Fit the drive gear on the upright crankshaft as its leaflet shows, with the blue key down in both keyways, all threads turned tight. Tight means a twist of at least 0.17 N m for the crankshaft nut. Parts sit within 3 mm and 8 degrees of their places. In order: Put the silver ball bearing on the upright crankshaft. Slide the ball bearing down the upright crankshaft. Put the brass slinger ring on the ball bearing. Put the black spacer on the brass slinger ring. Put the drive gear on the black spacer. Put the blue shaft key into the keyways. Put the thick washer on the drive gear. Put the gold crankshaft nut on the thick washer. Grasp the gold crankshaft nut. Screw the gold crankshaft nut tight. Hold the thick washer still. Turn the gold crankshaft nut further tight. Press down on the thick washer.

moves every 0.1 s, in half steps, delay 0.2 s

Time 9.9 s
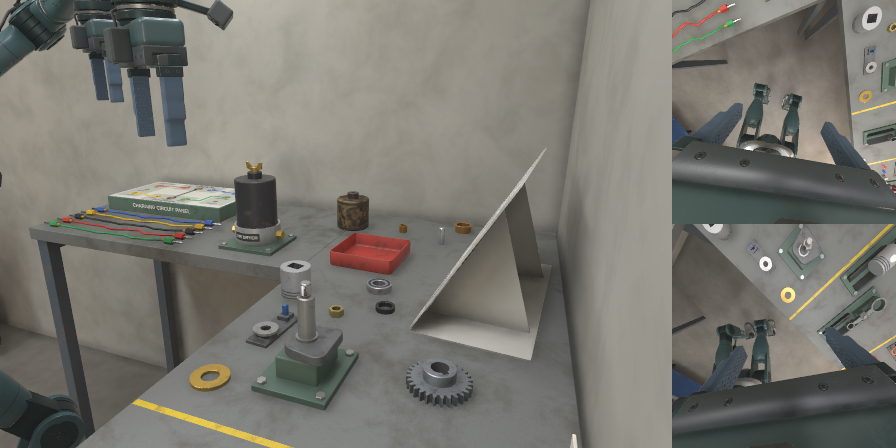C517 R447516394499600501559501419110e410475330 L398507470501600500559500420110e343471519

hold
B501500497
B504500491
B508501481
B513501470
B517502460
B521502452
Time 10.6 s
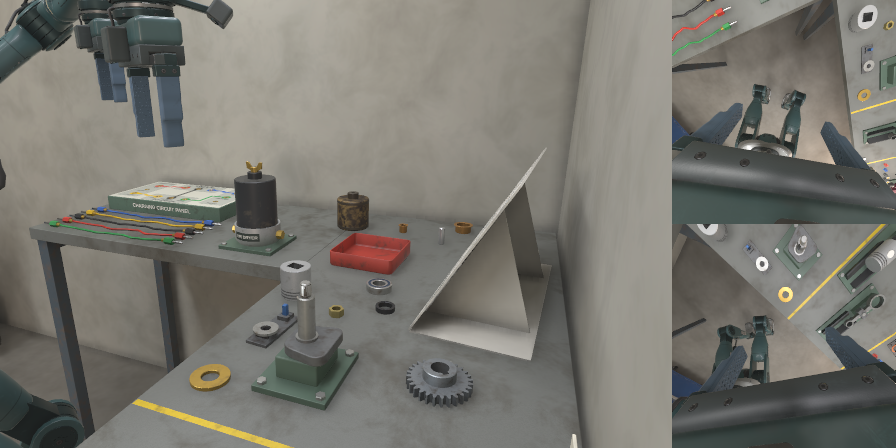C517 R448516391500600501556501417110e409475328 L401507469501600500556500417110e347471519

B524502445
B527501437
B529501430
B531502425
B533502422
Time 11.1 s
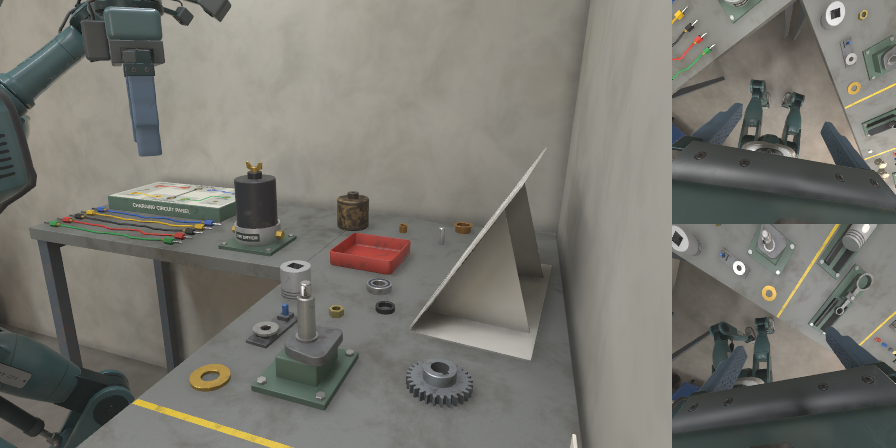C517 R450516376500600501539501408110e400475322 L419507461501600500539500408110e374471521

B535502418
B536501416
B536501416
B535501417
B534502419
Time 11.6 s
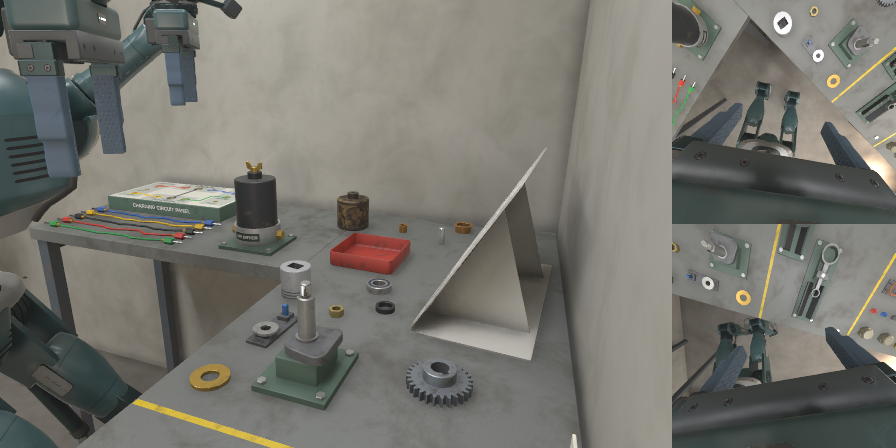C517 R447516351500600501510501401110e383475315 L442507442501600500511500401110e415471513

B533502422
B532502426
B530502431
B526501438
B523501445
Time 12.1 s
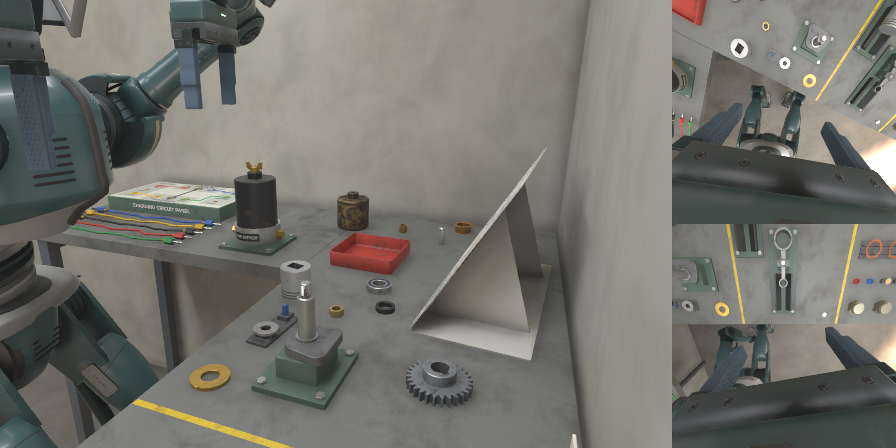C517 R437516330500600501482501402110e365475313 L458507418501600500482500402110e453471493

B520501453
B516502462
B512501472
B508501481
hold
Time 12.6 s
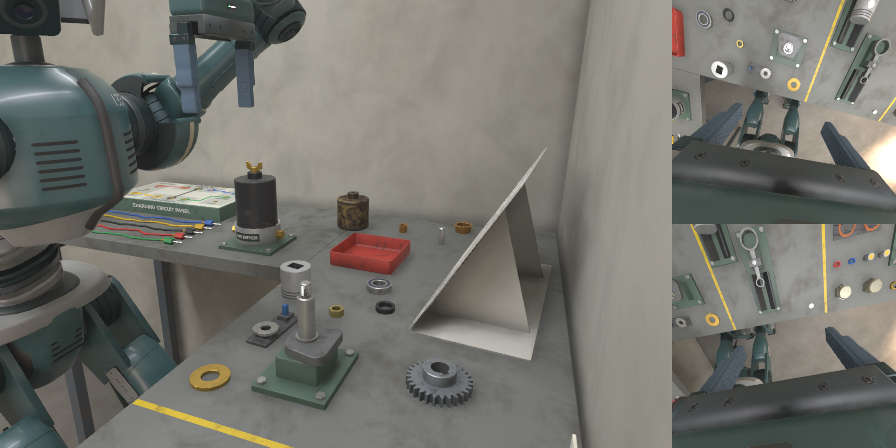C517 R428516318500600501465501406110e354475314 L465507401500600500465500406110e474471475

hold
hold
hold
hold
L513520517500506500460
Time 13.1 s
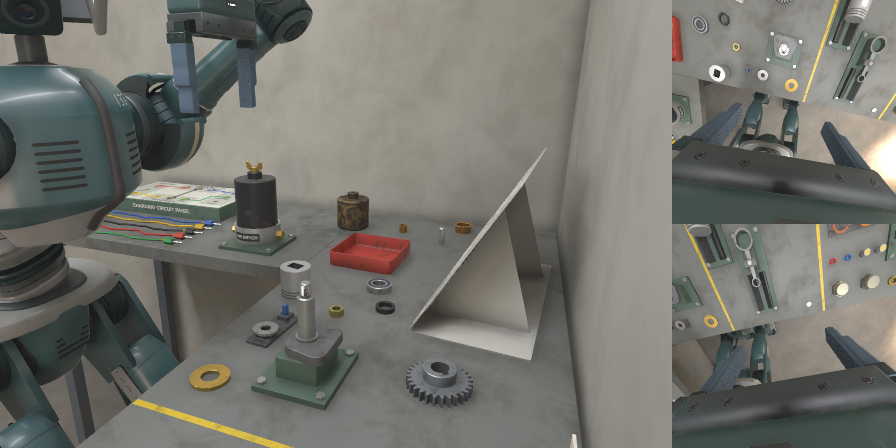C517 R427516317500600501463501407110e352475315 L465507399501600499463500407110e478471471

L529544535500512500460
L544564550500516500461
L548574559500520500500
L549578563500522500500
L551578562501520502500e522552571
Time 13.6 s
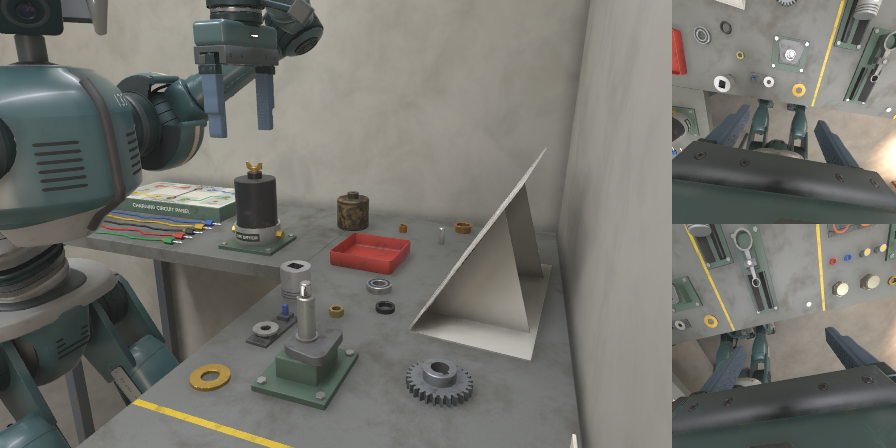C517 R427516317500600501463501407110e352475315 L472517407501600499455500411086e482476478

L551578562501520502500e516550568
L551578562500522500500e511552568
L551580562500522500500e507554567
L552580564502520499500
L551578562502520499500
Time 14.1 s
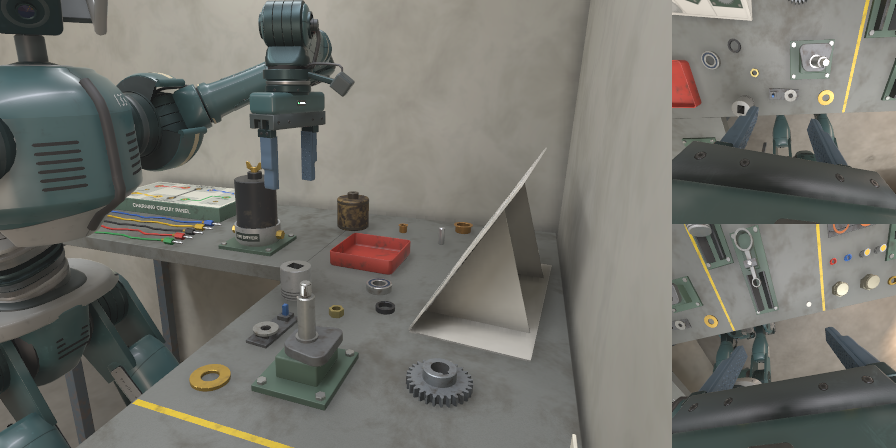C517 R427516317500600501463501407110e352475315 L485537423500600499438499421069e488490496

L551578562500520500500
L553578562500522500500
L553578562500522500500
L551578562500520500500
L551578562500520500500e482534545
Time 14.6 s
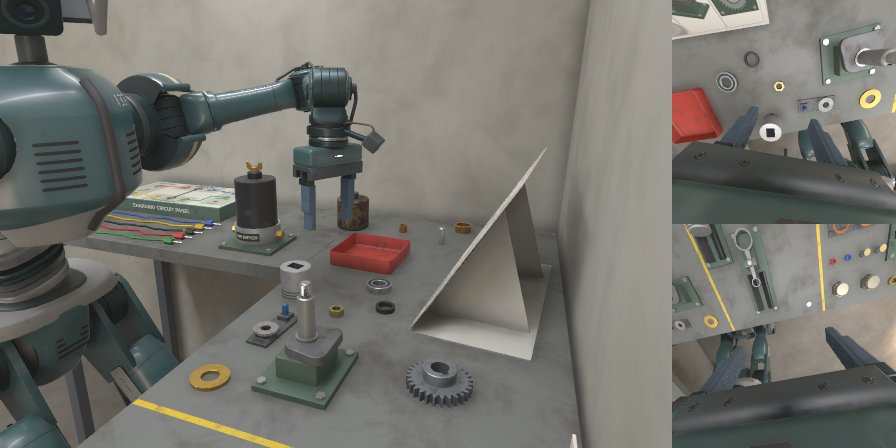C517 R427516317500600501463501407110e352475315 L499558440500600500424500435069e487504512

L551578562499522498500e483528534
L553578562499522498500e484526530
L553578562500520500500
L551574560500520500500
L542564552500518500500
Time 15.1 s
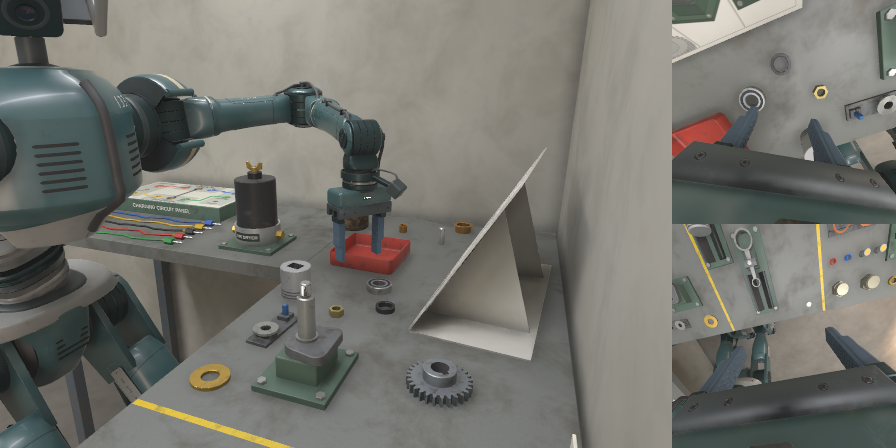C517 R427516317500600501463501407110e352475315 L513579456500600500413500450069e482513523

L532548539499514498500
L519528522
L506512507
hold
hold
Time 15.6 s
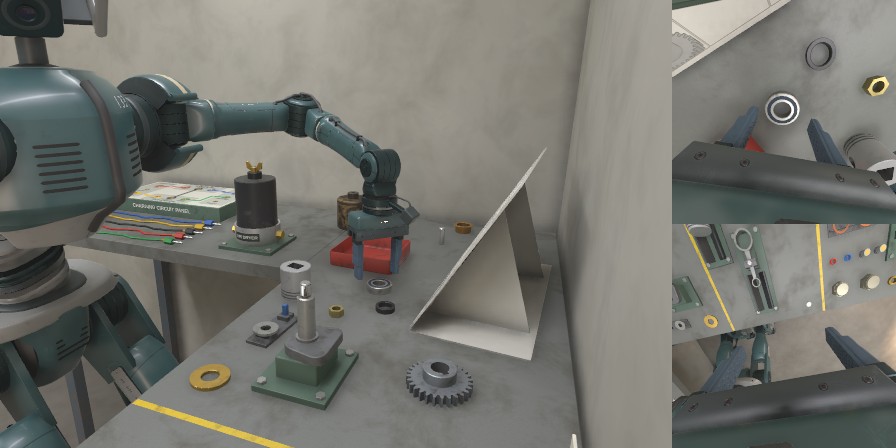C517 R427516317500600501463501407110e352475315 L522592466500600500408500461069e480519527

hold
L505512496
L508526493
L505532494
L501530498
L500518500
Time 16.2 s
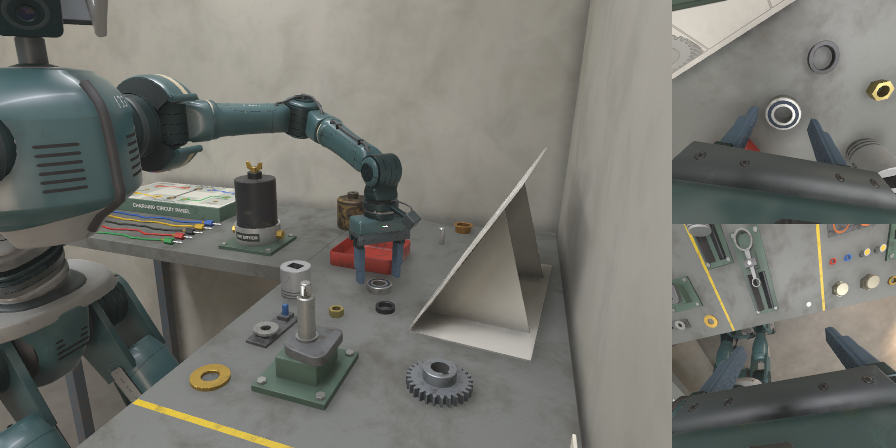C517 R427516317500600501463501407110e352475315 L523595465500600500408500460069e481520525

hold
hold
hold
L500500500500500500460
L500500500500500500460
L500500500500500500460
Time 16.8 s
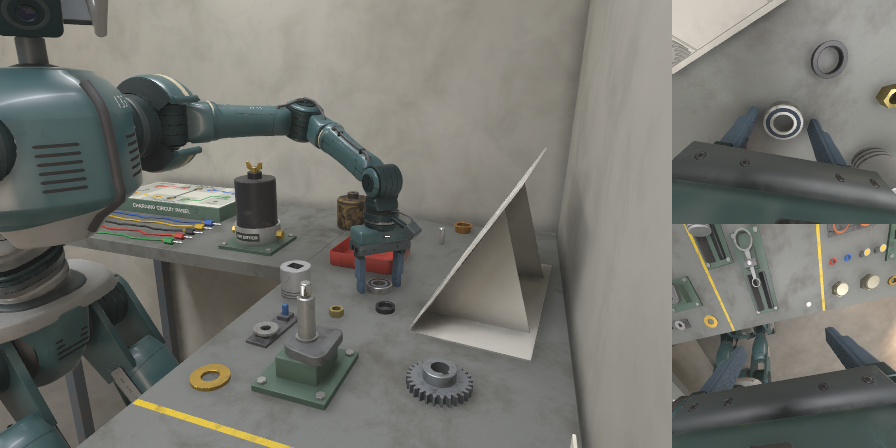C517 R427516317500600501463501407110e352475315 L523599465500600500408500460069e482521524

L500500500500500500460
L500500500500500500460
L500500500500500500490
L499484498500500500490
L498456494500498500490
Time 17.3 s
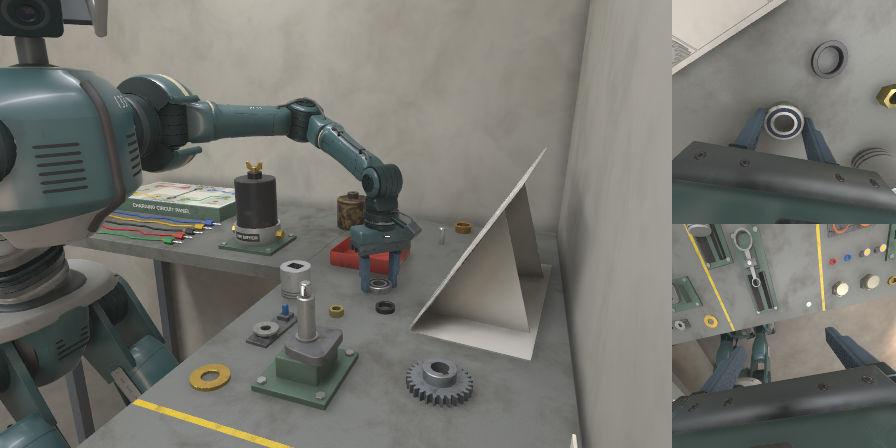C517 R427516317500600501463501407110e352475315 L523599465500600500408500460051e482521524

L492430479500492500500e502472499
L482412459500482500500e507462488
L476406445502474499500
L473408441502472501500
L472410437500472500500
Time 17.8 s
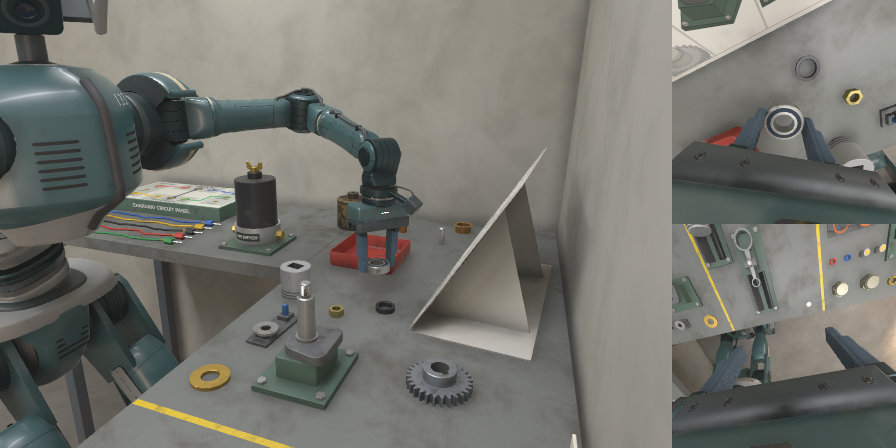C517 R427516317500600501463501407110e352475315 L520583459500600500412500452050e482516524

L470416432500472500500
L465430423500472500500
L460448412500470500500e525468435
L454468405500470500500e525472426
L452484399500472500500e523478421
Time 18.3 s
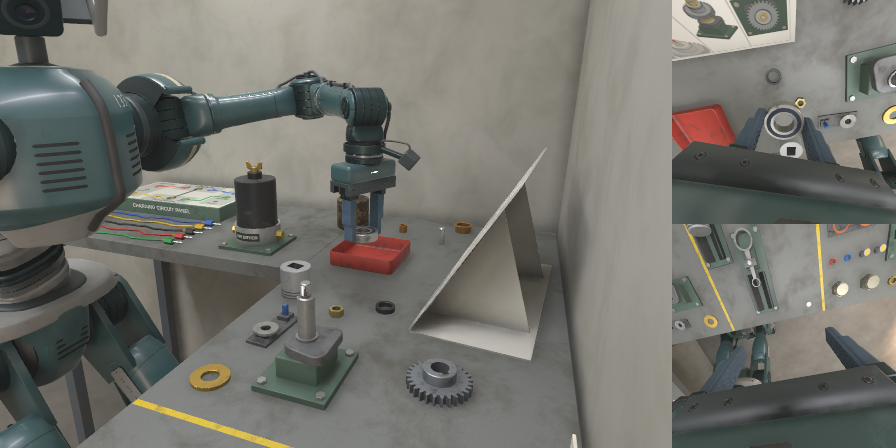C517 R427516317500600501463501407110e352475315 L512562441500600500427500431050e487508514

L452496397498472501500e520486411
L454498397498472501500e515488408
L452498399498472501500e510492405
L452498399500474500500e504492405
L457500408500476500500e499494409
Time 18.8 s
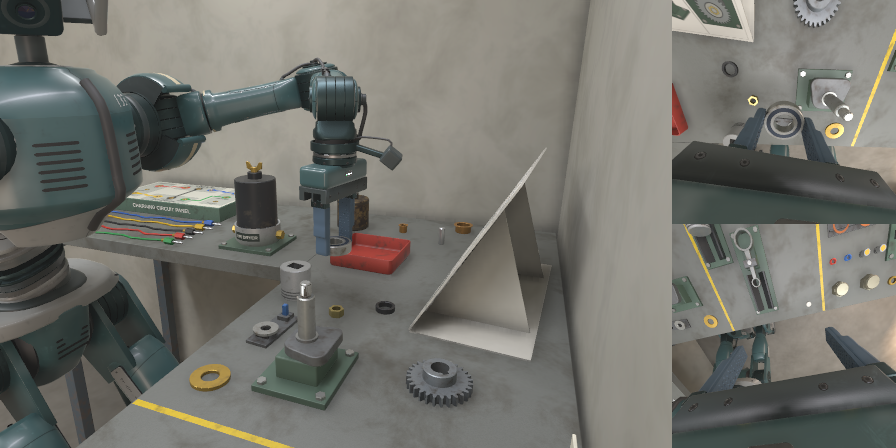C517 R427516317500600501463501407110e352475315 L499559415500600500447500415050e492503492

L466498425500480500500e495496424
L478498452498486501500e495498454
L490502480
hold
hold
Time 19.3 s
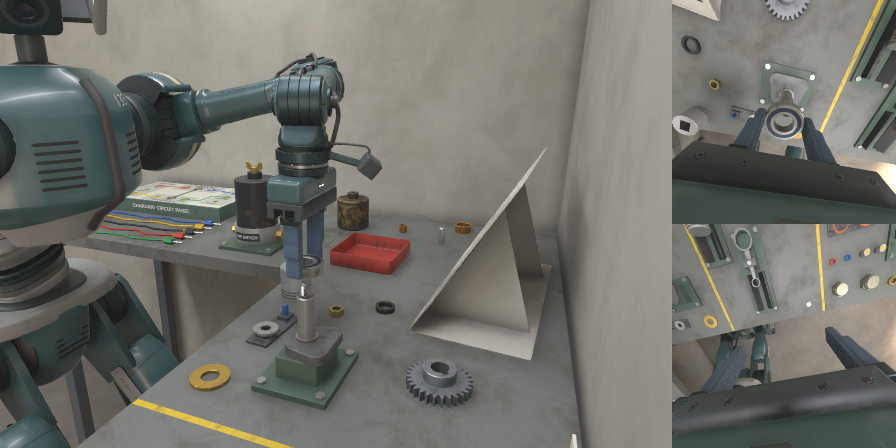C517 R427516317500600501463501407110e352475315 L490559396500600500463500407050e492501471

L500500500
hold
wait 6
L501516498
L503534495
L501540498
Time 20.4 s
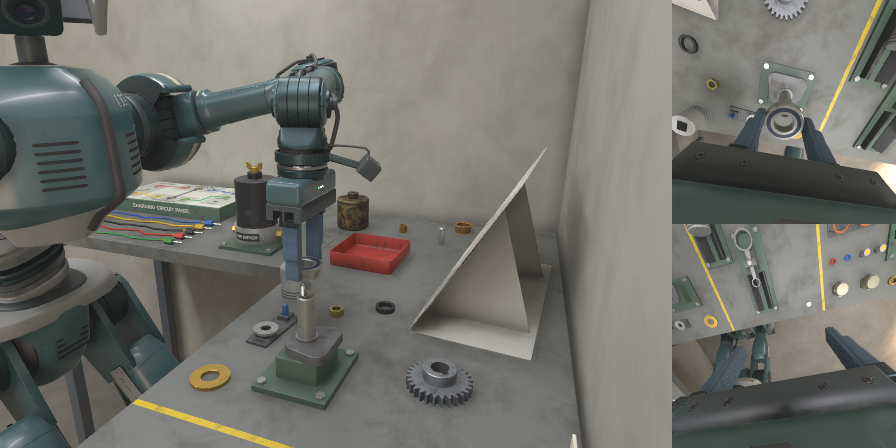C517 R427516317500600501463501407110e352475315 L490560396500600500463500407050e492501471

L500534500
L498526501
L500520500
L500518500
L500522500
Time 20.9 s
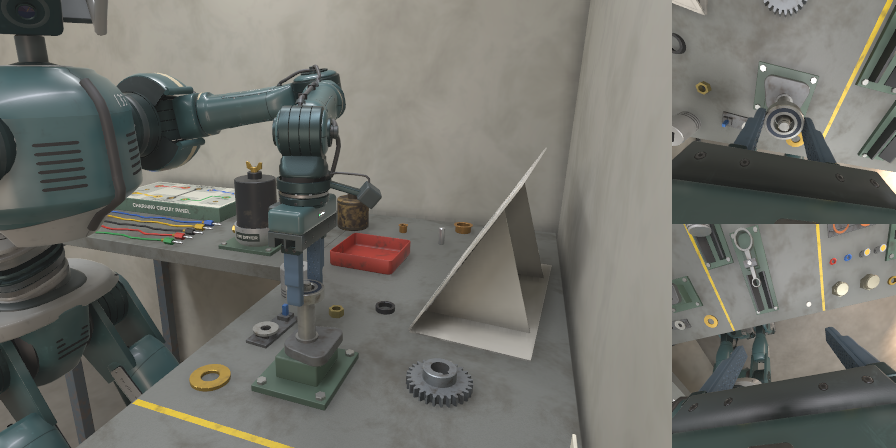C517 R427516317500600501463501407110e352475315 L491568395500600500463500407050e493506470

L500520500
hold
hold
L498506501500500500510
L500494500502500499508
